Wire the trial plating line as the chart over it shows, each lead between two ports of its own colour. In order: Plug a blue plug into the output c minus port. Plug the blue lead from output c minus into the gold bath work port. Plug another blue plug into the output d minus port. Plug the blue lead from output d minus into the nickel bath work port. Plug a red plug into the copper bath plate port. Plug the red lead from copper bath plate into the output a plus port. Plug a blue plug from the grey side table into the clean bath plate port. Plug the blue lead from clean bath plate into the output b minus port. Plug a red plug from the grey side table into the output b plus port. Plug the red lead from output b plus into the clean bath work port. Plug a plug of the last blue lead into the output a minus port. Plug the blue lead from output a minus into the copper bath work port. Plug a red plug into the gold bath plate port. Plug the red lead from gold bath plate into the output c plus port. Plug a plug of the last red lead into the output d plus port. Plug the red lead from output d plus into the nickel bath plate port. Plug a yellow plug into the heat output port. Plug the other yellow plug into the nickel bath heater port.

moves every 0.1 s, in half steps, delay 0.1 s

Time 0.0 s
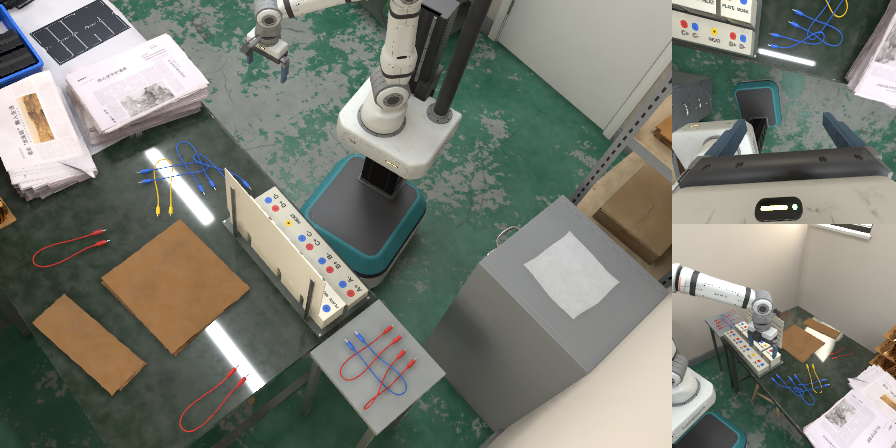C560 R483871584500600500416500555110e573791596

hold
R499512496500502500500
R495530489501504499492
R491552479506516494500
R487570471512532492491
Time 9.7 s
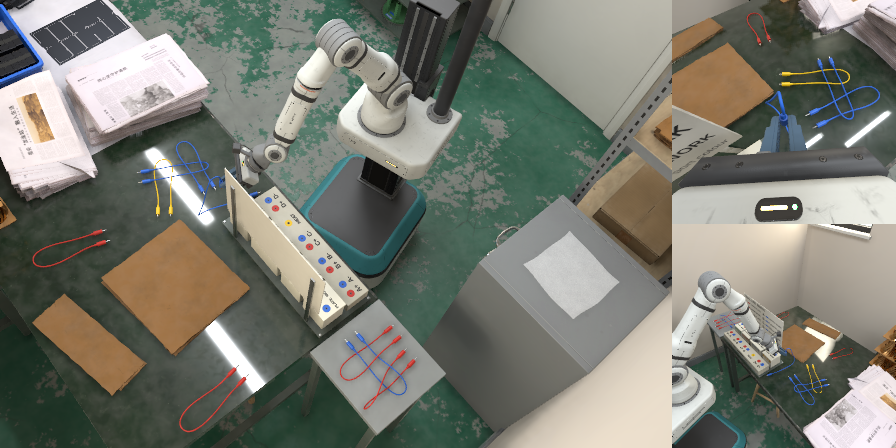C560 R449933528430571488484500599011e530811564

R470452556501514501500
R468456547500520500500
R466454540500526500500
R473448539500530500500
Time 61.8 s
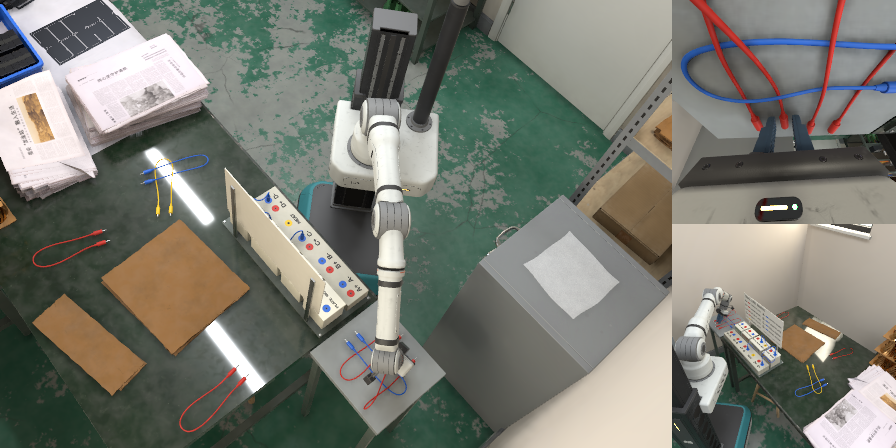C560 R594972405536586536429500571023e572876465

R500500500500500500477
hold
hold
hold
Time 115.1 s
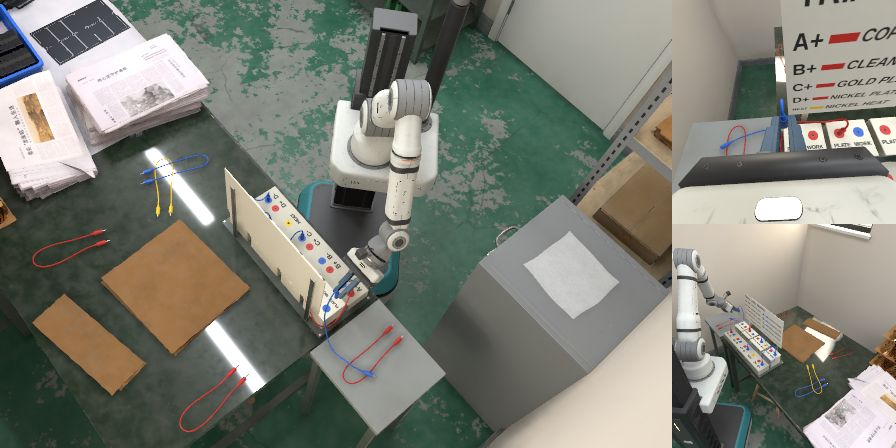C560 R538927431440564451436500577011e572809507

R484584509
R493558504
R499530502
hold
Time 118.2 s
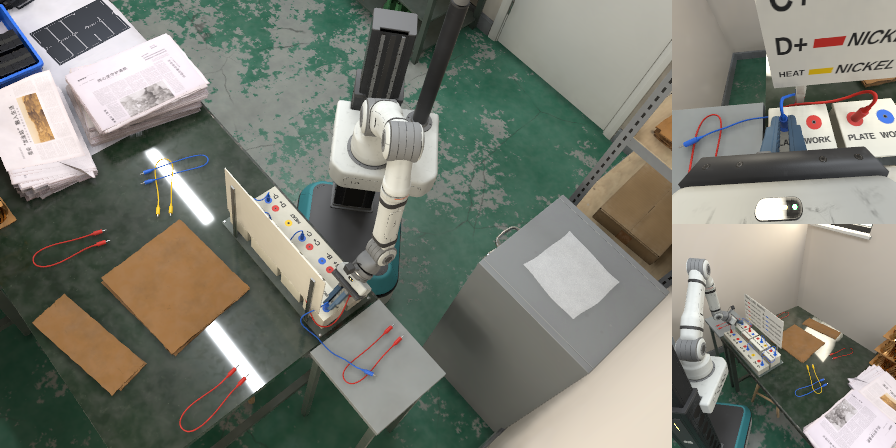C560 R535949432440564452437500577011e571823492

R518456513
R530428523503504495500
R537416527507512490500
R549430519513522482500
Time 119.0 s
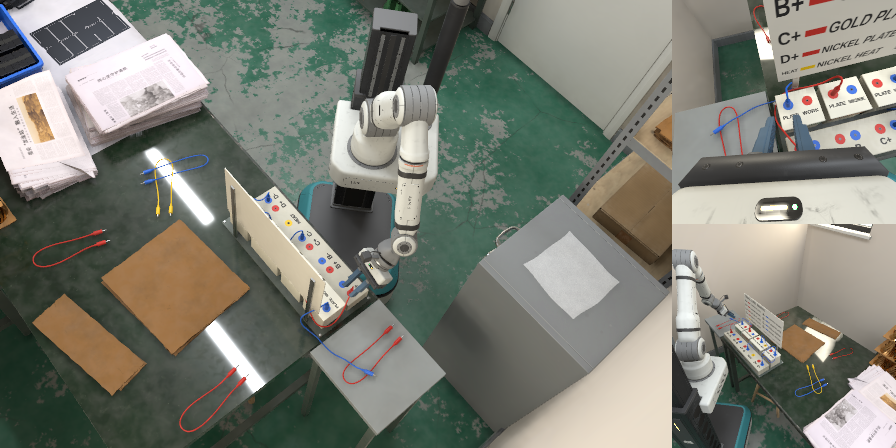C560 R553931436448581474456500590025e577809508

R554532443516540456500
R536542429512540455500
R522544425507542454500
R513544423504542451500
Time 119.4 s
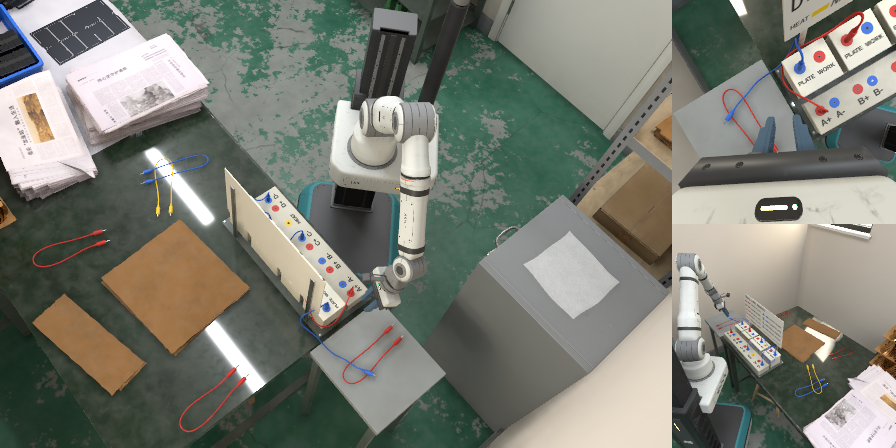C560 R563937425471595495483500599025e575819495

R511544422501540452503
R509546422497540453500
R507544423495540454500
R506544421490540453500
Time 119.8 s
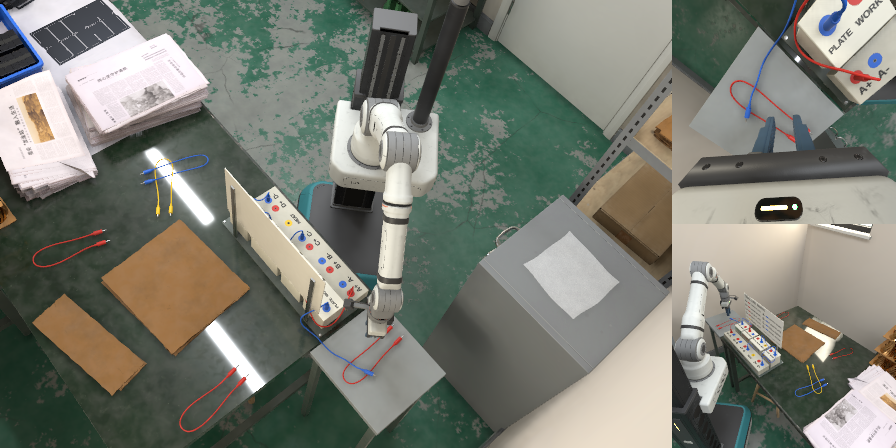C560 R565946409502600500512500599028e566833483

R506546421487540454500
R507552423485540456500
R506558427485536463500
R503558447488524474500
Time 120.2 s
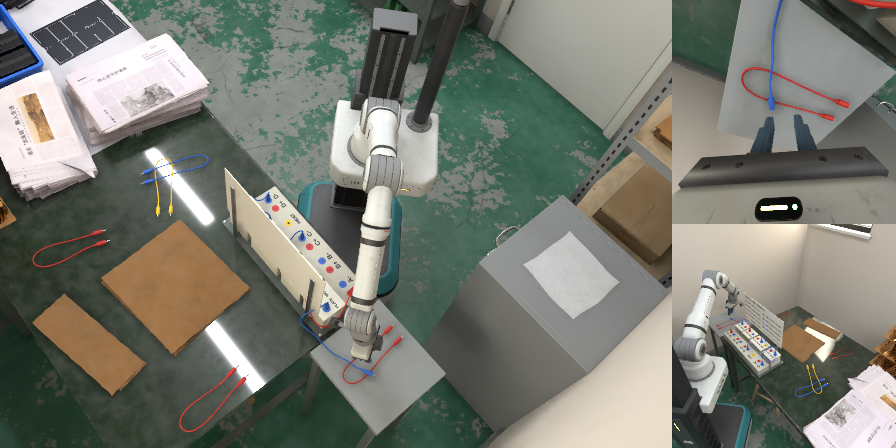C560 R567955394531594487539500592028e558847475

R502550472492512488500
R499530490
R499512496498502499500
hold
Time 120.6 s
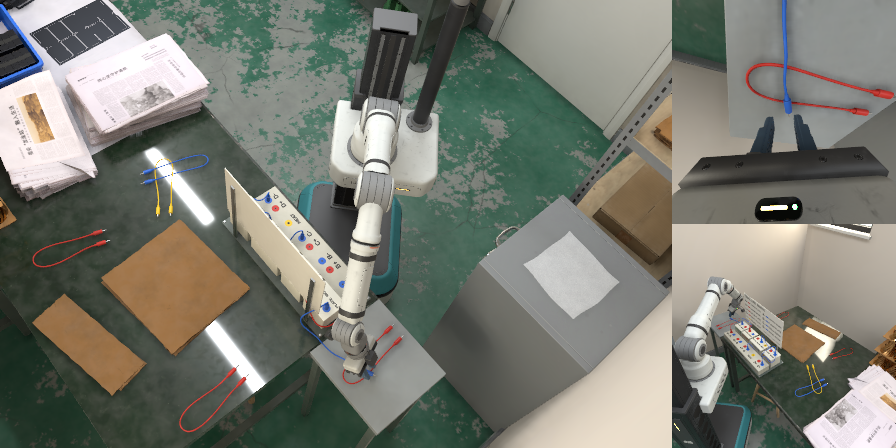C560 R568964388538591481546500589028e557853473

hold
R500498506499496496500
R501498510496492493500
R501498512495494489500
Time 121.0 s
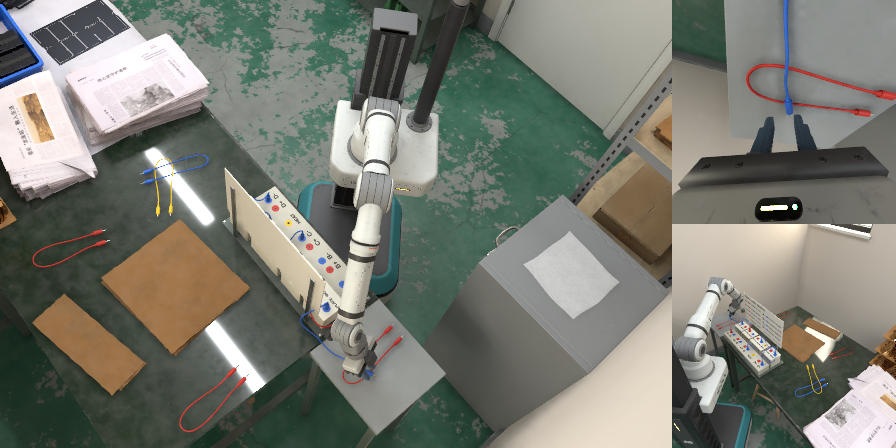C560 R568964389540590480545500589028e556853473

R503500512495496489500
hold
hold
hold
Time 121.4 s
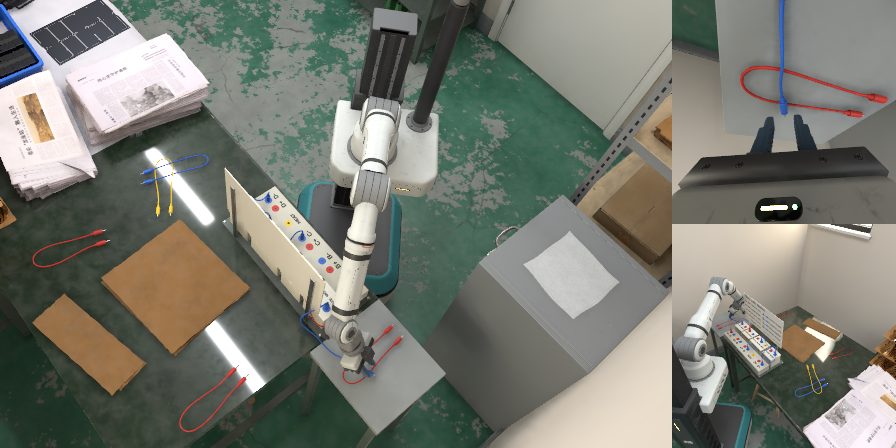C560 R568964390545587479542500591028e554853473

R501512502501498504488
R502526501504498507500
R502532501504498507500
R502528499
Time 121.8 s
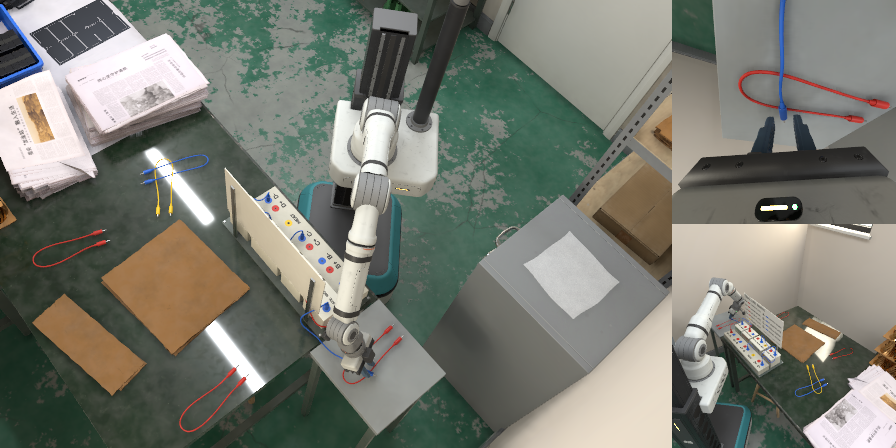C560 R568968390542589481541500591017e555855472

R500522500501500502500
R500516500
hold
R500500500
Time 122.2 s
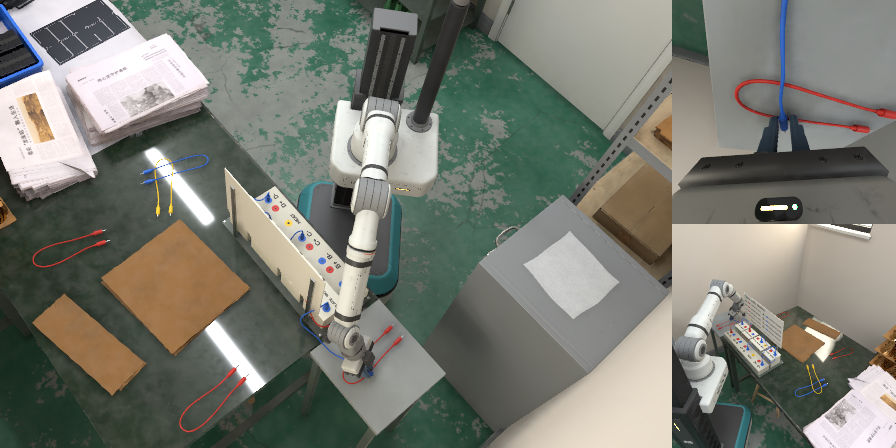C560 R568972390541589481541500591016e556858471

R500498500500500500484
hold
R500500500
hold
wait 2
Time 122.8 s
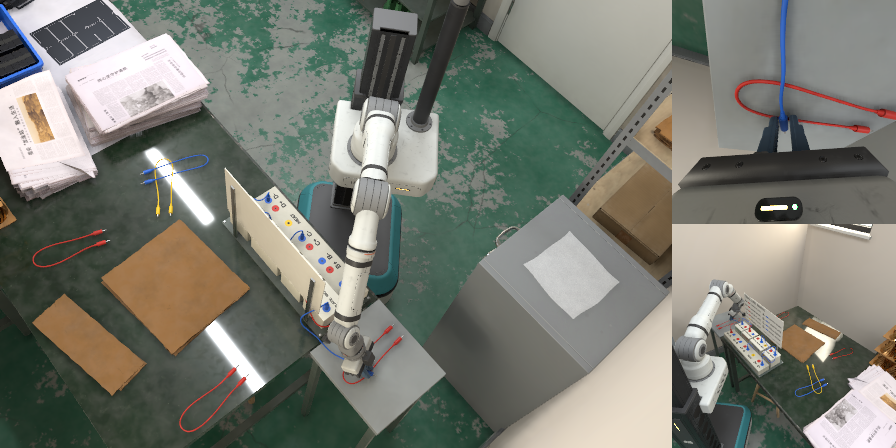C560 R568972390541589481541500591012e556858471

R500498500
R500492500
R500482500
R501472502
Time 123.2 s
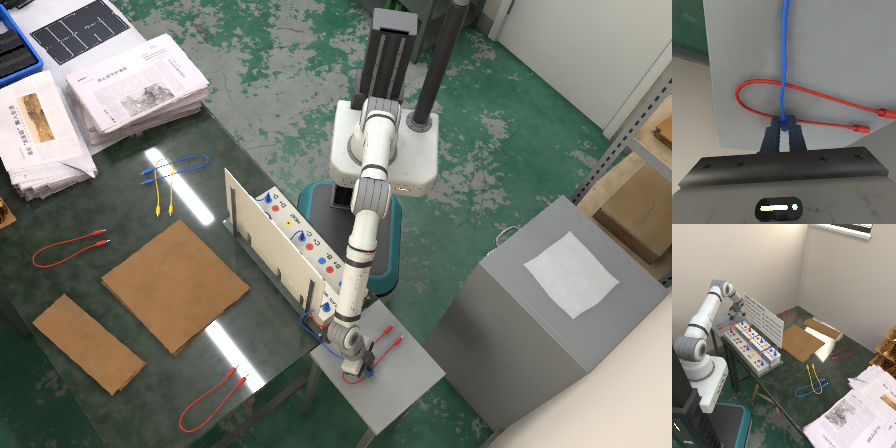C560 R568971390541589481541500591011e556857471

R501464502
R501466502
R500472500
R500484500
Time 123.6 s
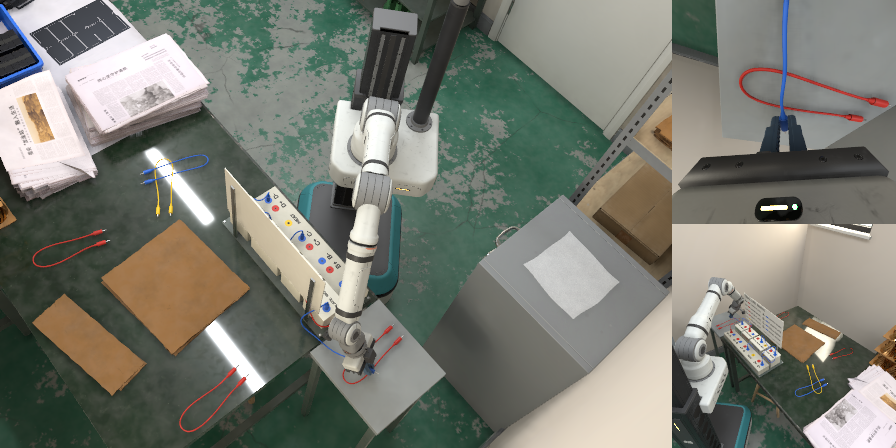C560 R568964390541589481541500591011e556852473

hold
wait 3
R500498500
Re501502504
Re502506506
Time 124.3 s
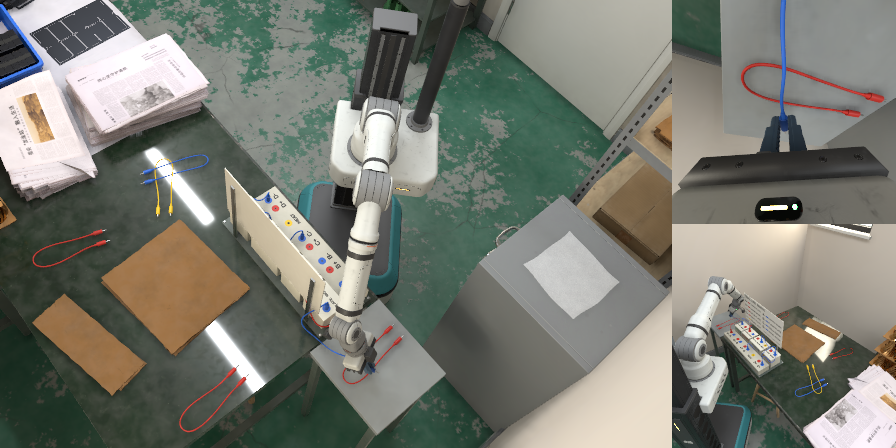C560 R568963390541589481541500591011e556852474

Re500508508
R500496500e501508510
Re501512510
Re501514512
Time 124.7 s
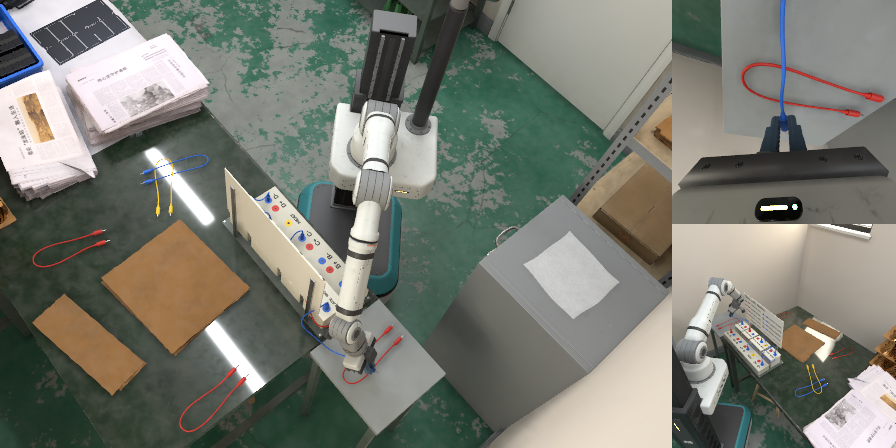C560 R568963390541589481541500591011e556854475

Re501516512
Re502518514
Re502518514
Re502518514
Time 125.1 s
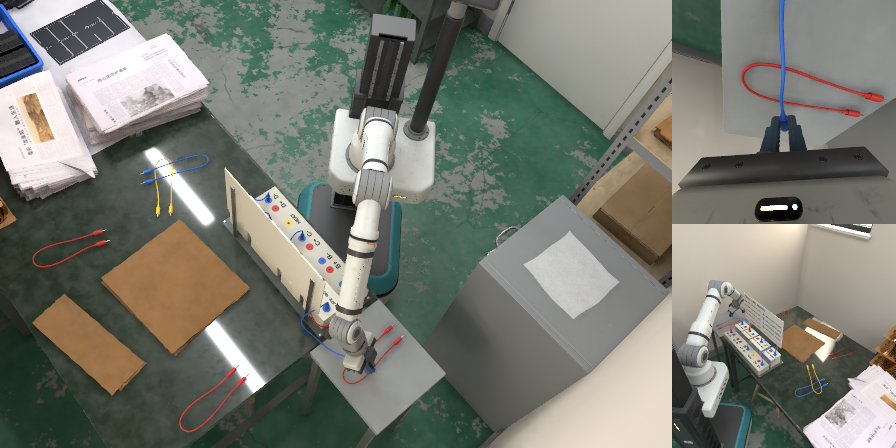C560 R568962390541589481541500591011e557858478

Re502518514
Re502520514
R501500502e502522514
Re502522514
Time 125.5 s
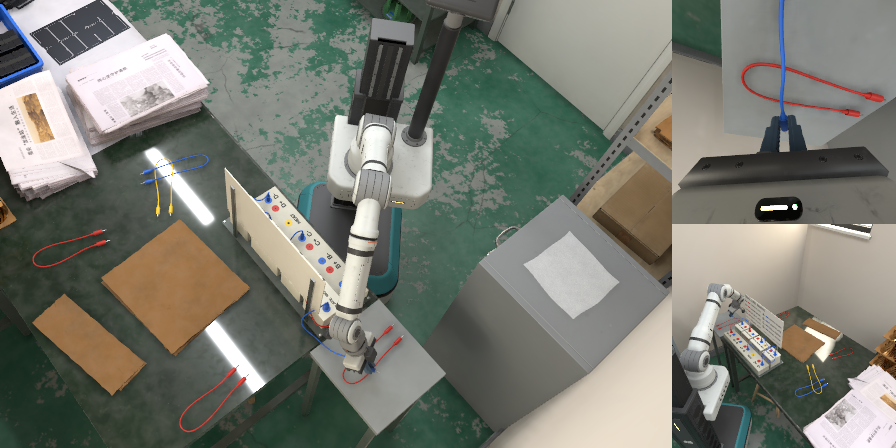C560 R568962390541589481541500591011e557862480

Re502524514
Re501522512
Re501520510
R500500500e500514508
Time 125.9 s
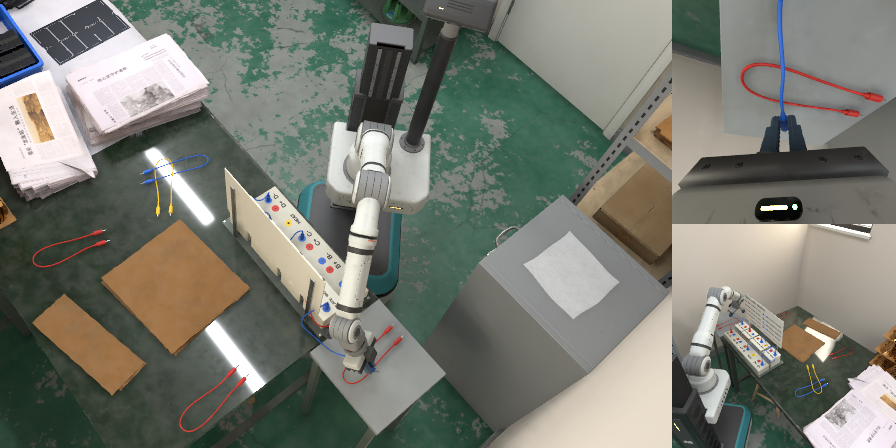C560 R568963390541589481541500591011e557866483

Re501512504
hold
hold
hold
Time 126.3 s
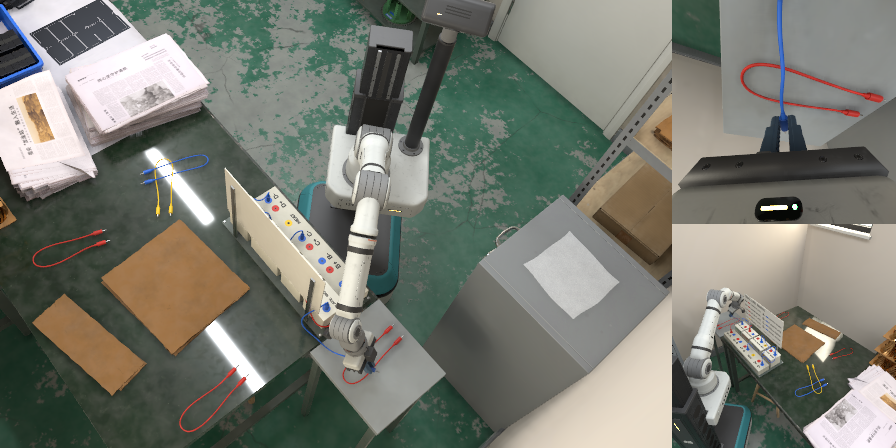C560 R568963390541589482541500591011e558868484

hold
R507484488
R515464473501500502500
R526440455503498510500
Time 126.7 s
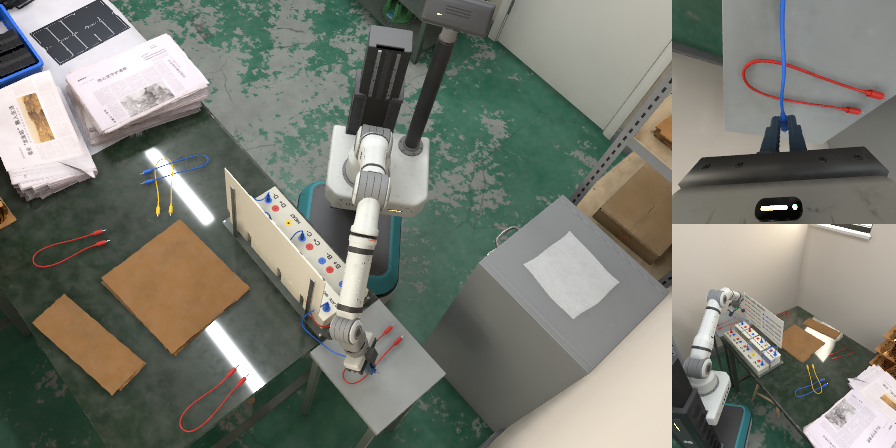C560 R570959388541589482541500591011e559868483

R534422444507496517500
R546408449511494524500
R551404468513492532500
R557410510513490538500
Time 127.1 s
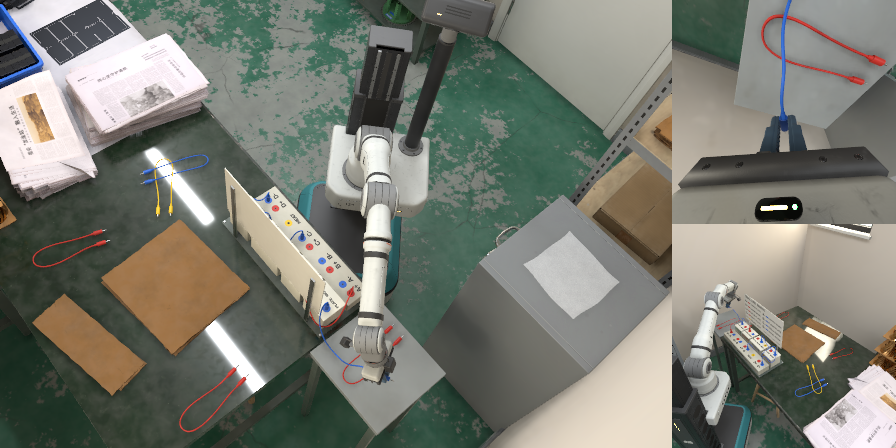C560 R578942379527596490537500593011e567876478

R559420552514490540500
R551436589514490540500
R536452610516490539500
R515468623514490540500
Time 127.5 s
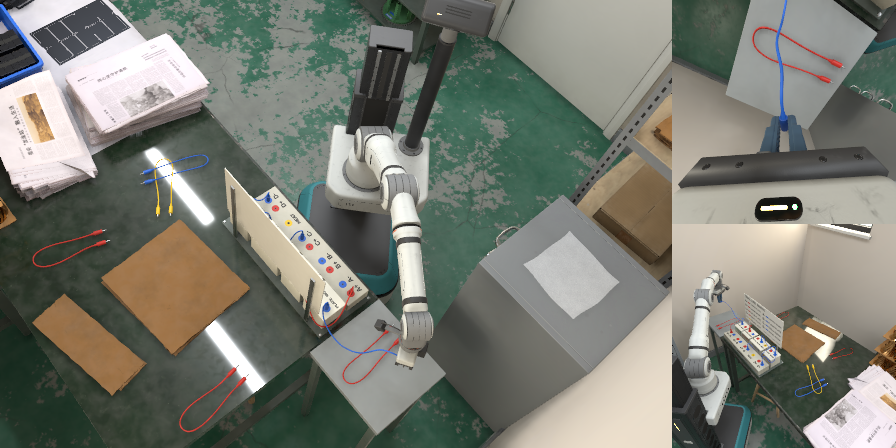C560 R588928394500600499530501595011e579863487

R494478629514490540500
R472488631514490540500
R459496631514492542500
R450500627512492542500
